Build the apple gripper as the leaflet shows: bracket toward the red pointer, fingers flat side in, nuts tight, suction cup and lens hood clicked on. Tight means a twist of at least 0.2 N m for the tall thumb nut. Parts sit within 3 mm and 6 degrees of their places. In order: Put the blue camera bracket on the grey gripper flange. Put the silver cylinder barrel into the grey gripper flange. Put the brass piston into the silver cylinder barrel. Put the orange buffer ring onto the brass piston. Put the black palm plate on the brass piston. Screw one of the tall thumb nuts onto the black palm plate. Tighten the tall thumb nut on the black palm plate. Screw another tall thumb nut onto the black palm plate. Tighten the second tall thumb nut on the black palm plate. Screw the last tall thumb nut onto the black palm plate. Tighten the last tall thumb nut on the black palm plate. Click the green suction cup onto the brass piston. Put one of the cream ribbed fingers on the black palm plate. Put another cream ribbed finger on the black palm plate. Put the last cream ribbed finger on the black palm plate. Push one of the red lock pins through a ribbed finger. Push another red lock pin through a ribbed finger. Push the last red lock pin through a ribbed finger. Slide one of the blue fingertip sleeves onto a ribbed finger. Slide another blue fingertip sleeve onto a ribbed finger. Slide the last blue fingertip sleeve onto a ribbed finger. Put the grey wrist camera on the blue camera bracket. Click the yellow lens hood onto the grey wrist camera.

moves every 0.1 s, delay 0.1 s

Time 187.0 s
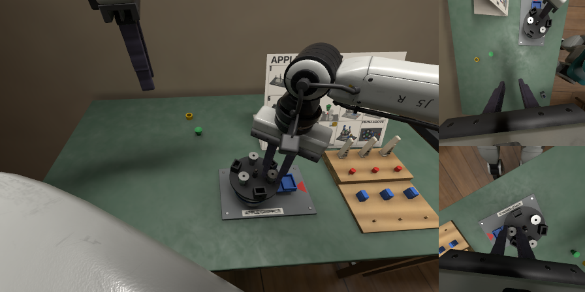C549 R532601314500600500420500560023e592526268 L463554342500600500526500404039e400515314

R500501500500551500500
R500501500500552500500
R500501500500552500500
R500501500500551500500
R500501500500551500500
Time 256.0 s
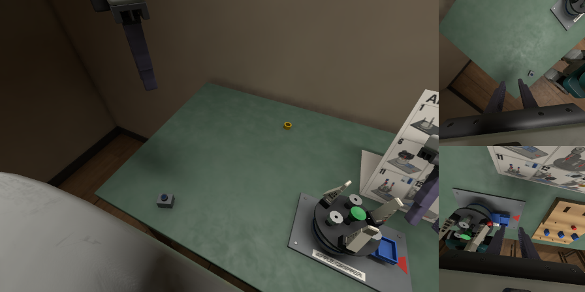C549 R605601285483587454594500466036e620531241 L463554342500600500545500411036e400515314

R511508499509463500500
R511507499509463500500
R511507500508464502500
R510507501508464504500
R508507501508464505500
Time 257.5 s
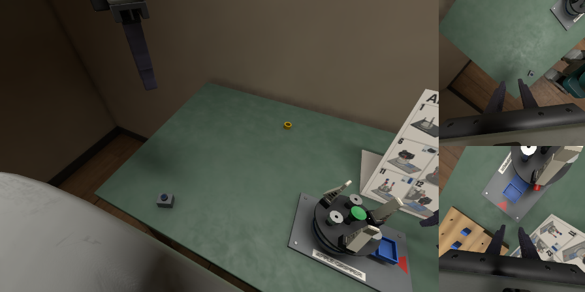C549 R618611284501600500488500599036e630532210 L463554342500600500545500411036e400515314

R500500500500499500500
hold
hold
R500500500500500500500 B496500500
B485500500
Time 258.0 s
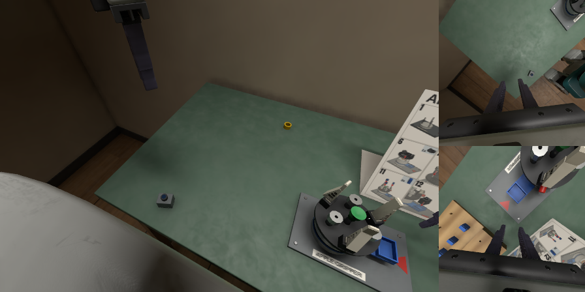C549 R618612284500600500482500598036e630532210 L463554342500600500545500411036e400515314

B469500500
B456500500
B448500500
B447500500
B452500501
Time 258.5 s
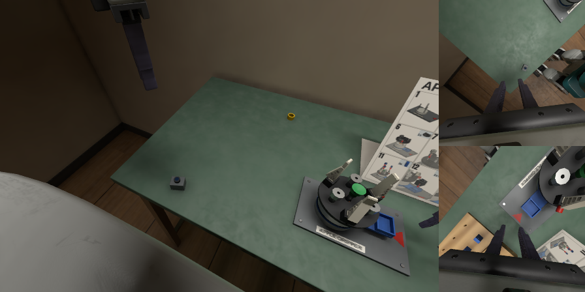C549 R618612284500600500482500598036e630532211 L463554342500600500545500411036e400515314

B462500501
B477500500
hold
hold
hold
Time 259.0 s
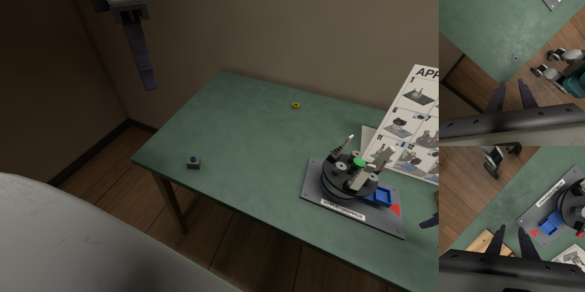C549 R618611284500600500482500598036e631532211 L463554342500600501545500411036e400515314

hold
hold
hold
hold
R507499499499507505500
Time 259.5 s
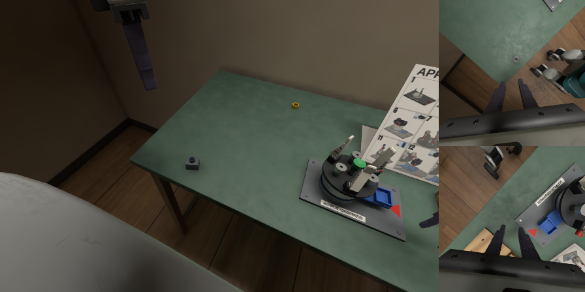C549 R618612284500600500482500598036e630532210 L463554342500600500545500411036e400515314

R515497498499516510500
R521497499500522514500
R524497499501526517500
R527495500503528518500
R528494501505528517500
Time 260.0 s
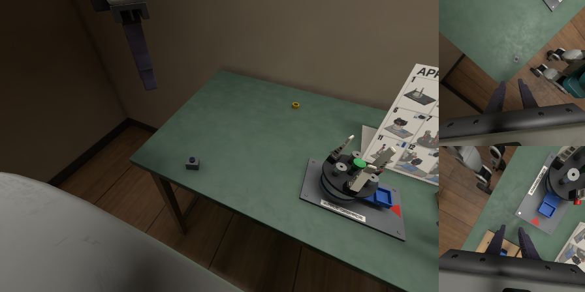C549 R627610283480598502513500599036e631534208 L463554342500600500545500411036e400515314

R528494502507528516500
R529495503509528515500
R530494503510528515500
R531493504512528514500
R532494504514528512500
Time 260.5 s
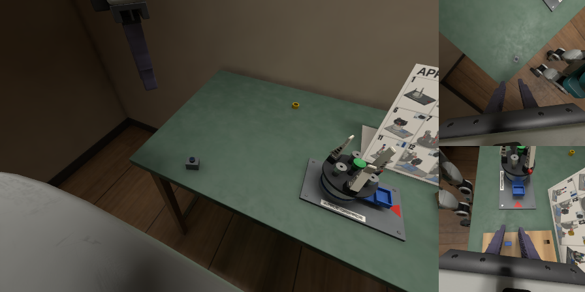C549 R643607284459585533563500578036e631538199 L463554342500600500545500411036e400515314

R533494504515528510500
R535494504516528509500
R535495504516528508500
R535498503517527505500
R533502501516525503500
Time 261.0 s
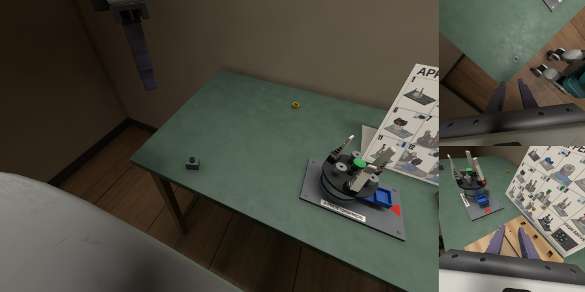C549 R661604287473562574594500534036e629541186 L463554342500600500545500411036e400515314

R524511500511518502500
R512517500506509501500
R505512501502504500500
R501504501
hold
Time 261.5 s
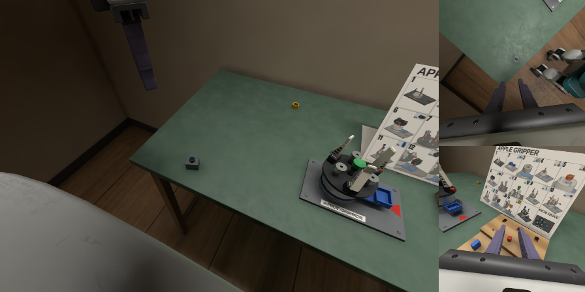C549 R673609287494547588600500507036e628544181 L463554342500600500545500411036e400515314

hold
R499509500
R498517500501500500500
R498520500
R500517500e501504508
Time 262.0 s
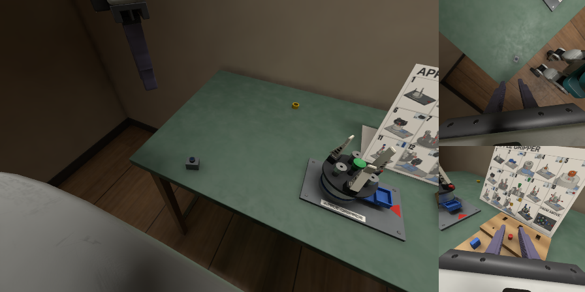C549 R672611287494547588600500507036e628545182 L463554342500600500545500411036e400515314

R499510500
hold
hold
R500500500
hold
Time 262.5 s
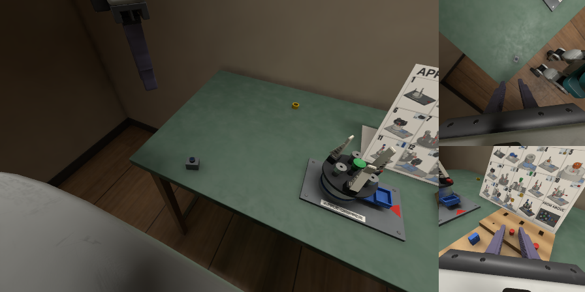C549 R672617287494547588600500507036e628546184 L463554342500600500545500411036e400515314

hold
hold
R500500501
hold
hold
hold
R500500500500500500464
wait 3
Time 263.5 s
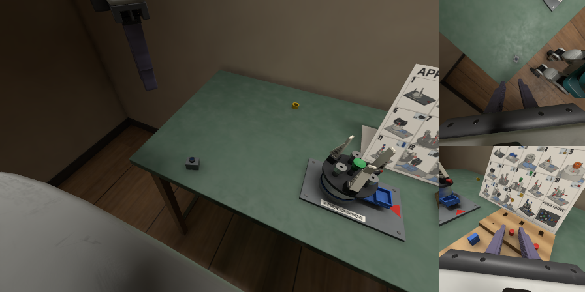C549 R672617287494547588600500507035e628547185 L463554342500600500545500411036e400515314

hold
hold
R500494500
R500485500
R497479500499497500500
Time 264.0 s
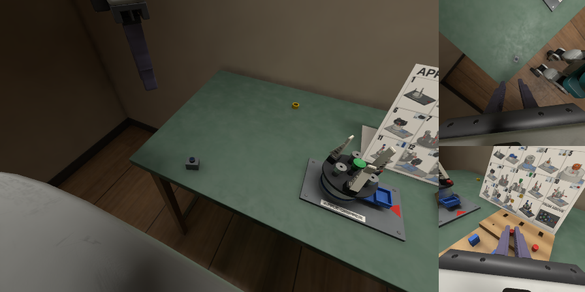C549 R672615287494547588600500507013e628546184 L463554342500600500545500411036e400515314

R491477500497493500500
R480480501493487499500
R468486501488478498500
R460493500485472497500
R459498499484470496500
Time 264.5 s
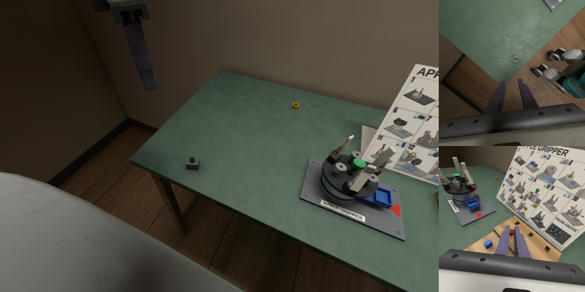C549 R661605288474558577595500532013e629542184 L463554342500600500545500411036e400515314

R459499499485470495500
R460500498485470493500
R461500497486470491500
R463500497487470490500e501489530
R464500498488471489500e500487529
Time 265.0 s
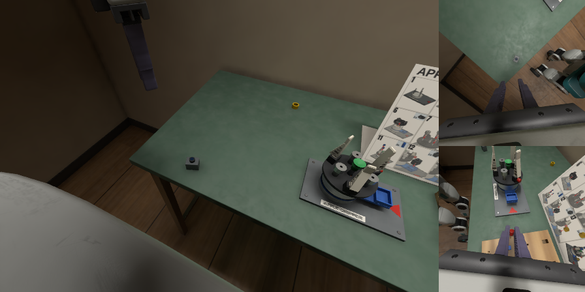C549 R639605286451580535563505577013e631539199 L463554342500600500545500411036e400515314

R465499499489471488500
R466499498491471487500
R467499499493471486500
R468499500494471485500
R469499501495472485500
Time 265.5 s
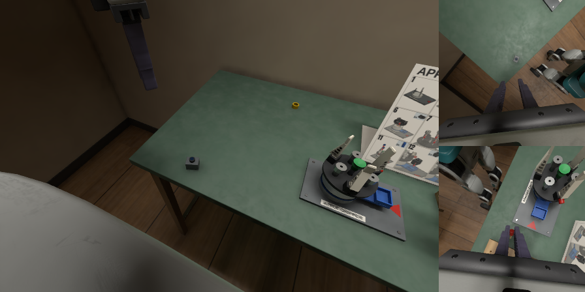C549 R622604285464593498520510598013e630533214 L463554342500600500545500411036e400515314

R470498502497472485500
R470497503499472485500
R470497504501472485500e492486522
R469498505502473485500
R469497507504473485500
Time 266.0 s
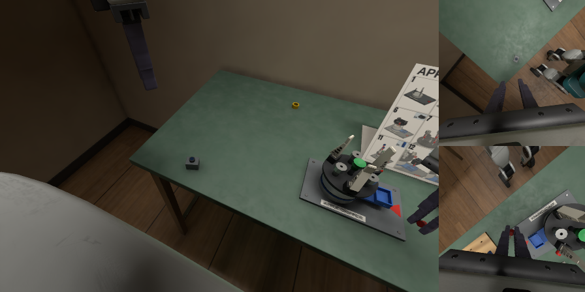C549 R604603287504599484465516592013e626527226 L463554342500600500545500411036e400515314

R469497507506473486500
R469496508508473487500
R468497509509473487500
R467498510510473488500
R467498510511474490500
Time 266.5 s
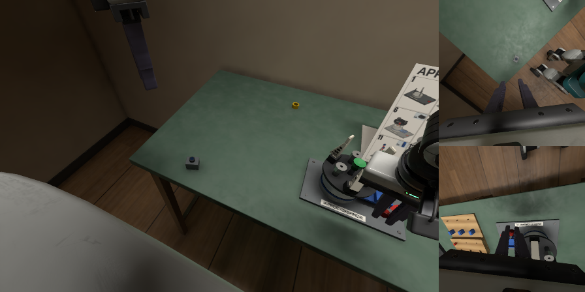C549 R586601291533594509427520566013e621522237 L463554342500600500545500411036e400515314

R471501509510478492500
R478506507508483495500
R488510507505490498500
R498512509502496499500
R503509508
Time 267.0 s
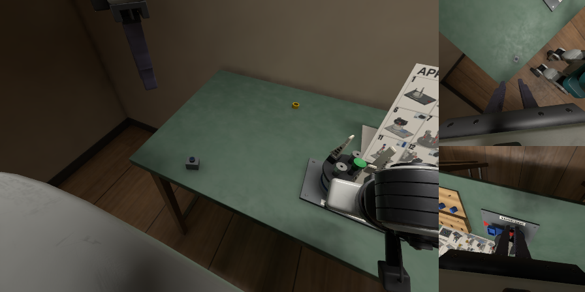C549 R574604296537587534412520543013e616522245 L463554342500600500545500411036e400515314

R503504504
R501501501
hold
hold
R502499502
R503499505
